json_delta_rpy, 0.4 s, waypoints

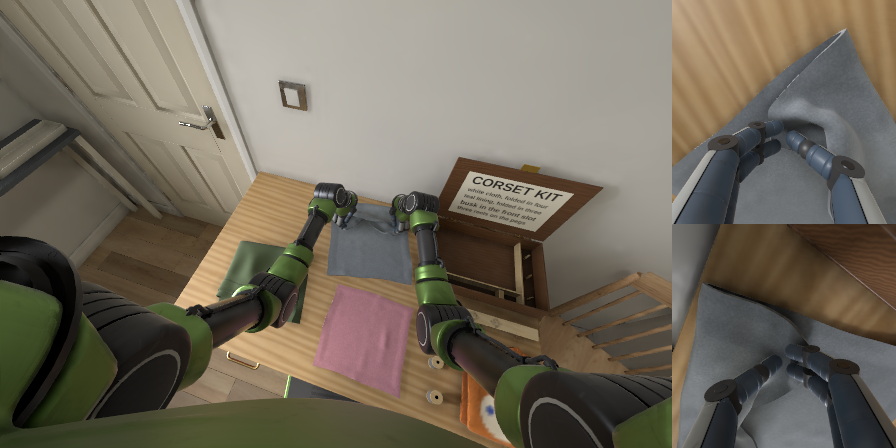R 641 -144 834, 0 -1 -100, -88 -47 0, 3, tips 0 -10 146, 12 10 147, -12 9 147. L 633 51 834, 0 0 -100, 77 -64 0, 3, tips 0 11 145, 12 -9 146, -12 -10 146. Base. Head 8 58. Camera 103 9 1669, 52 7 -85, 14 -99 0

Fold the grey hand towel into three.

{"right": {"position": {"x": -0.2, "y": -0.1, "z": -7.3}, "thumb": {"thumb_x": 0.0, "thumb_y": -0.4, "thumb_z": 0.4}, "index": {"index_x": 0.0, "index_y": -0.5, "index_z": -0.7}, "middle": {"middle_x": 0.0, "middle_y": -0.5, "middle_z": -0.8}}, "left": {"position": {"x": 0.1, "y": 0.0, "z": -8.2}, "thumb": {"thumb_x": 0.0, "thumb_y": 0.1, "thumb_z": 0.0}, "index": {"index_x": 0.0, "index_y": -0.2, "index_z": 0.0}, "middle": {"middle_x": 0.0, "middle_y": -0.6, "middle_z": 0.0}}, "base": {"forward": 0.1, "left": 0.1, "turn_left": 0.0}, "head": {"pan": -0.1, "tilt": 0.0}}
